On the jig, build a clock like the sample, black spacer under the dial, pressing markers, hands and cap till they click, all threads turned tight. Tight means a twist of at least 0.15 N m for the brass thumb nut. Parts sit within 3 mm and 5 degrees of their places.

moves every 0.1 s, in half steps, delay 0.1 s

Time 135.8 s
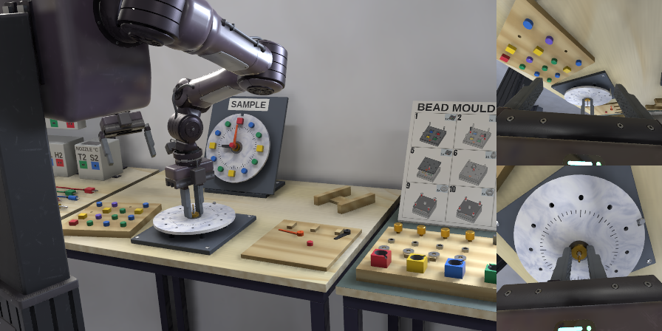C515 R458630615500600500578500563023e505538562 L413608667525585453589499546104e349506657

R502474499e504470515 L455524439522520498460
R502450496500502500540e514448517 L443528430530530499460
R514448486503500503540e529436507 L435534424537540501460
R531456475504496507540e547448482 L433538418541548503460
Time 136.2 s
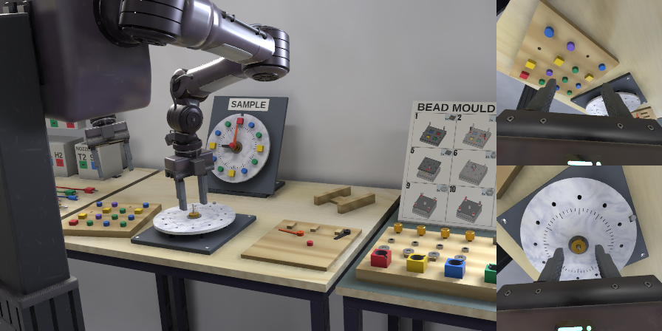C515 R460622614499600501578500562062e509527564 L401615653517593468597491524069e335507647

R551460464506492513540e569468446 L433538418542550507500e456492456
R564462455508486519533e584478413 L435538421540550508500e469484468
R573460450513482525500e586486383 L442534429533542509500e487482485
R578458447517478530500e579488363 L449530438524532511500e499484498
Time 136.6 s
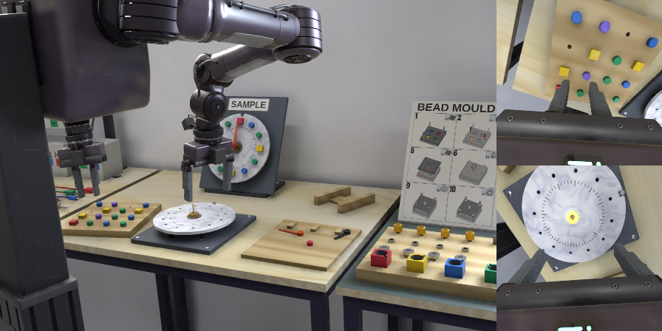C515 R473613605485599507571506570110e527522545 L387624636504600492599495485030e328504639

R578462444518478532500e563482356 L459528453516522507500e505490509
R578462447521478532500 L472524469508512504500e508498506
R578462447524476532500 L483514483
R580464443525478531500
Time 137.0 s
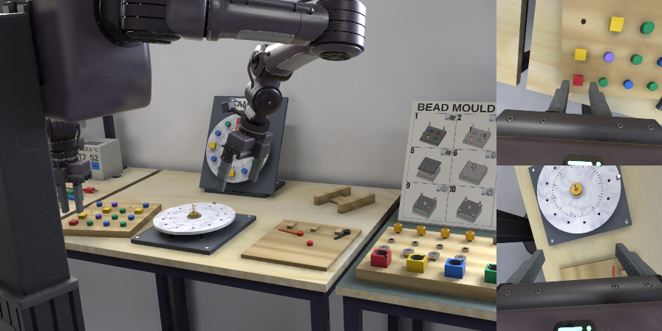C515 R490605593460590517556509583110e537517513 L380629629500600500597500474030e329503640

R584466442526480528500
R582466443523482525500
R575470449519486520500
R564478455515490516500
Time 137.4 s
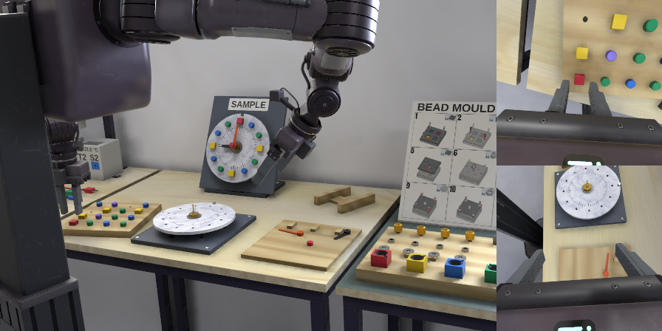C515 R508598581441577526543503590110e536514495 L380629629500600500597500475030e328503640

R549486465510494510500
R535494474505496506500
R519498485
hold
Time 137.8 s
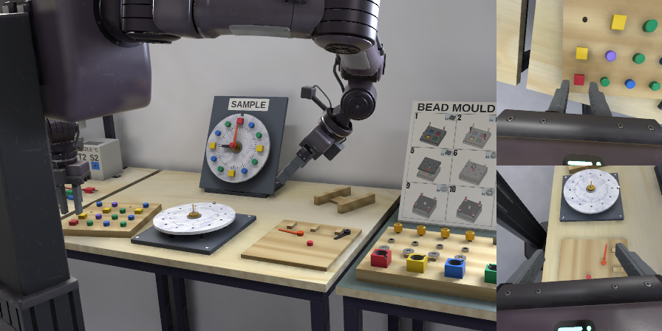C515 R517596575436572528540500592110e535512492 L380629629500600500597500475030e328503640

hold
hold
hold
hold
R497500500 L499500498
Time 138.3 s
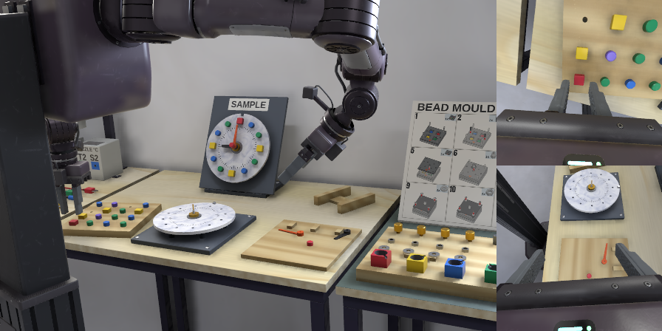C515 R517596575436572528540500592110e535512492 L380629629500600500597500475030e328503640

hold
R497498500
hold
hold
L499516498
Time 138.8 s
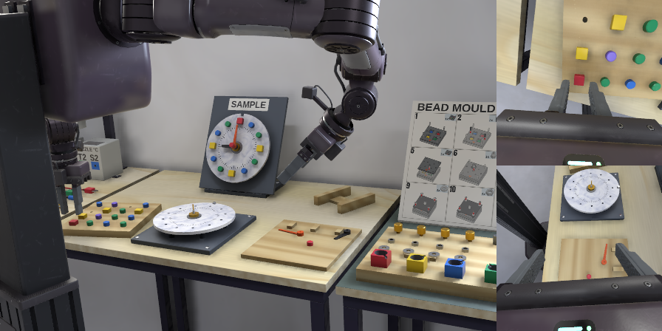C515 R516596575436572528540500592110e535512492 L380629629500600500597500475030e329503640

L499530498
L499530498
L499520498
L499510498
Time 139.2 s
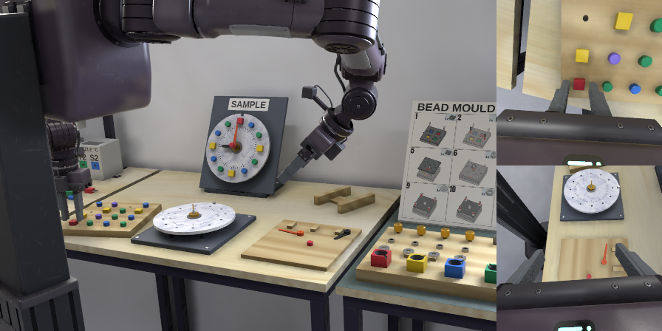C515 R517596575436572527540500592110e535512492 L380634629500600500597500475030e333507645

hold
hold
L499498498502500499470
hold
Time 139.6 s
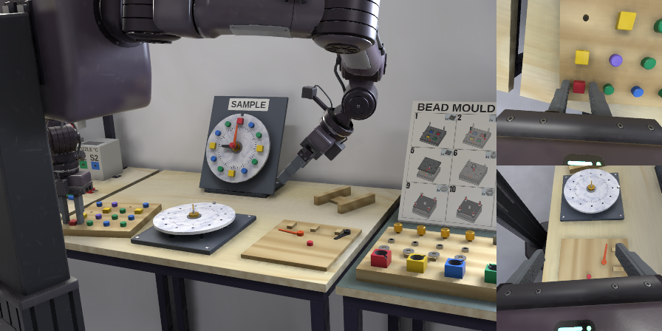C515 R516596575436572528540500592110e535512492 L380635629500600500597500475030e333507645

L499500498
hold
hold
hold
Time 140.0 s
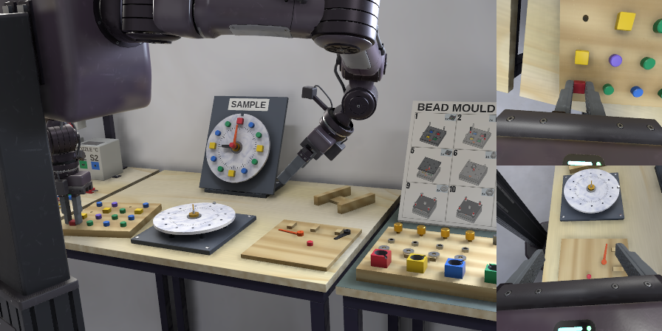C515 R517596575436572528540500592110e535512492 L380635629500600500597500475017e333507645

hold
hold
L499486498
L502470499
L517458499498502501500
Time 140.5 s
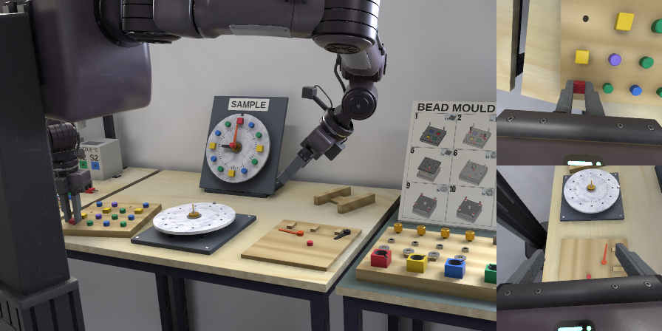C515 R517596576436572527540500592110e535512492 L381632629500600500597500475017e331505643

L538452500
L568454501497504503500
L593462504495506504500
L612472504493508504500
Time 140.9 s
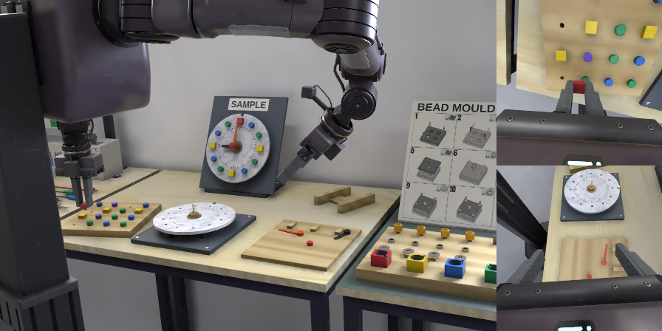C515 R516596575436572528540500592110e535512492 L395623629499600498596500471017e337508648

L623480505491510505500
L626484503489512506500
L625488501490512503500
L625494501490510503500
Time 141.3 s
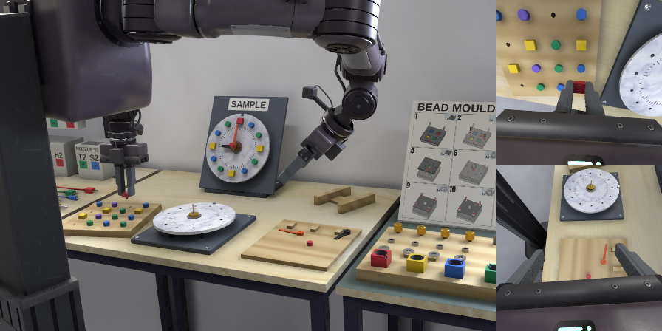C515 R517596576436572527540500592110e535512492 L423619630495599490593501463017e365517662

L625498501490510503500
L625504501490510503500
L623510502491510502500
L612514504493508501500
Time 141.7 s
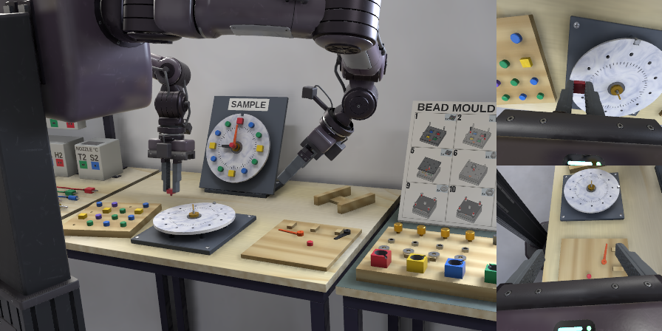C515 R517596575436572528540500592110e535512491 L451620631490598483590501456017e394522664

L593520504494508499500
L565526501
L540528501
L516518500
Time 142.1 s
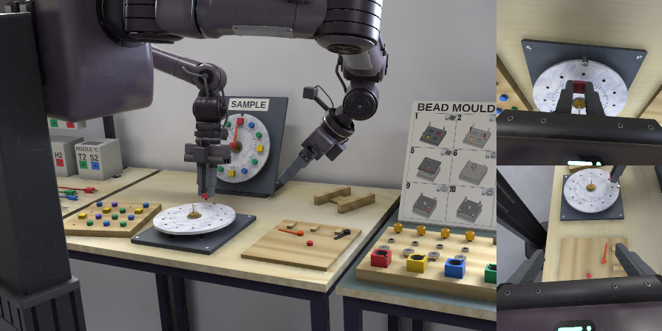C515 R517596575436572528540500592110e535512491 L467626631490598481588500453017e409526659

hold
L496500501500500500500
hold
hold
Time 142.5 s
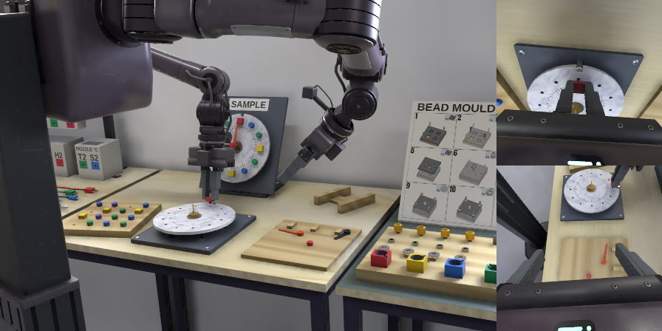C515 R517596575436572528540500592110e535512491 L468627631490598481588500453017e410526659

hold
hold
L496498501
L494498502
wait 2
